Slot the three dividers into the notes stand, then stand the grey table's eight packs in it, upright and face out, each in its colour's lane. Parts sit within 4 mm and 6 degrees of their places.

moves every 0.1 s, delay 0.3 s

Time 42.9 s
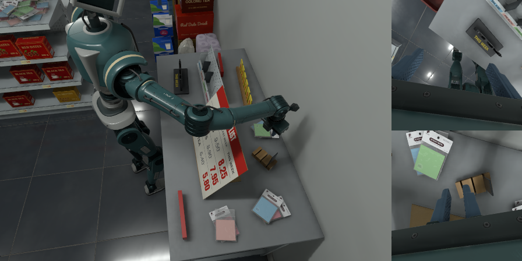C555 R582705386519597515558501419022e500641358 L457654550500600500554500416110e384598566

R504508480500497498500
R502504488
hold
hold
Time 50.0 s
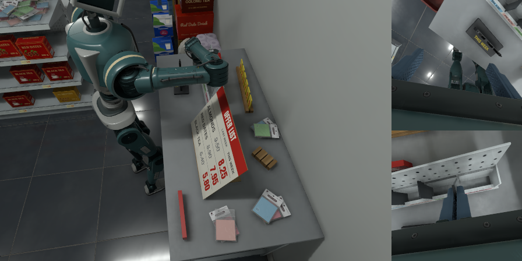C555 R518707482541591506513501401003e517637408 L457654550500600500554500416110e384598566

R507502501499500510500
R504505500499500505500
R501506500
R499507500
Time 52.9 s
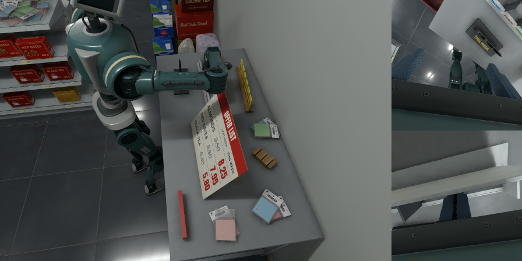C555 R522726482506600501513500401003e517648410 L457653550500600500554500416110e384598566

hold
hold
R501499499
hold
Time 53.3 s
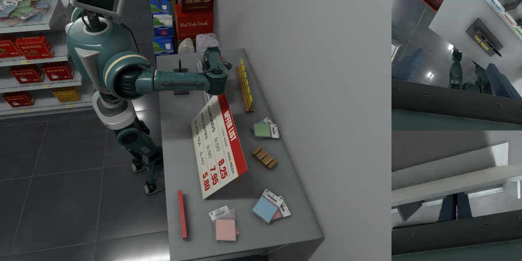C555 R522726482506600501513500401009e517649410 L457654550500600500554500416110e384598566

R499496500
R497492500
R495485499
R493478498e501485496
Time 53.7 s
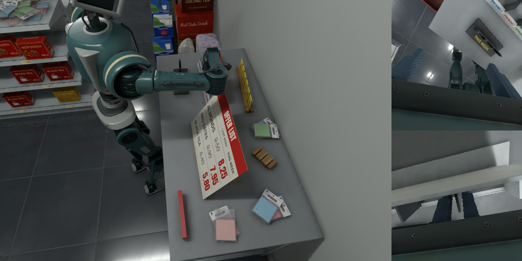C555 R522727482506600501513500401018e517649410 L457653550500600500554500416110e384598566

R491468498
R491461499
R494462499
R497468499
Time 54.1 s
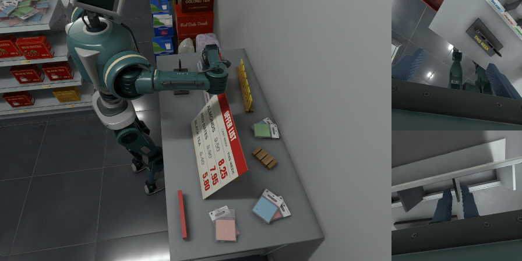C555 R520722482506600501513500401018e517646409 L457654550500600500554500416110e384598566

R499477499
R499485500
R499493500
hold
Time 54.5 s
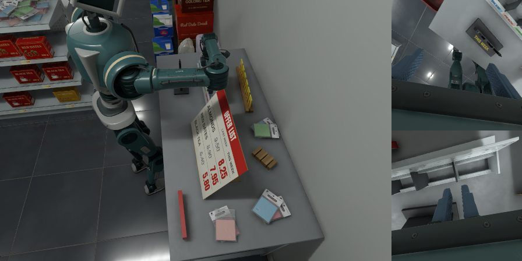C555 R517706481506600501513500401018e517639406 L457653550500600500554500416110e384598566

hold
hold
B499498500
B497491500
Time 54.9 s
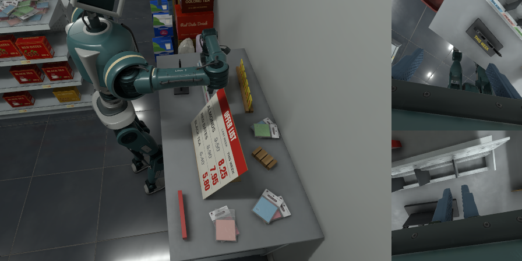C555 R517701481506600501513500401018e517637406 L457654550500600500554500416110e384598566

B494482500
B492475500
R501500498 B491472500
B491474501
B493480501
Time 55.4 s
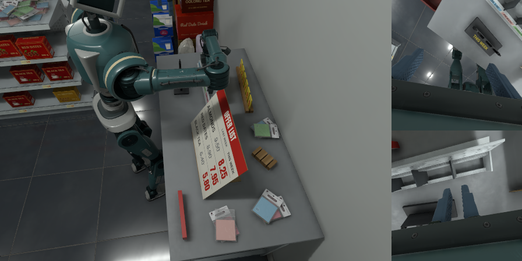C555 R518702478506600501513500401018e518637403 L458654548500600499554499416110e385598563

B496489500
hold
hold
hold
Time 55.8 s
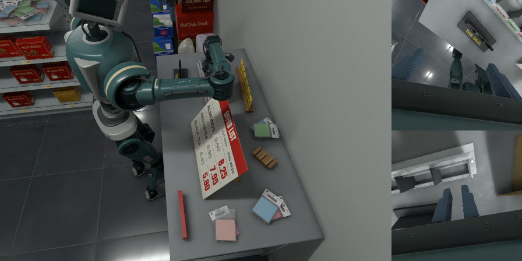C555 R521702467506600501513500401018e520637392 L461653536500600500554500416110e388598552

hold
hold
R506497498500496500540
R512494495500491500540
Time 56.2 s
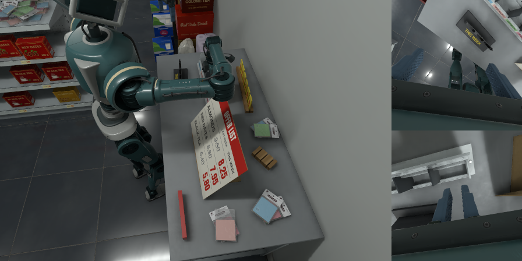C555 R521702466506600501513500401018e520637391 L461654536500600500554500416110e388598551

R522489491500484500540
R530486487499478500540
R537484484499471500540
R541485482499466500540
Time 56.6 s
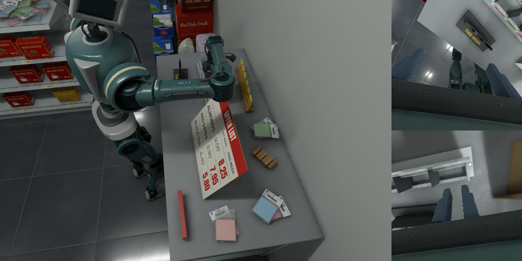C555 R523700465506600501519500402018e520637390 L461654535500600500554500416110e388598551

R539490481499465500540
R535495481499466500540
R531501480499465500540
R529505479499464500533
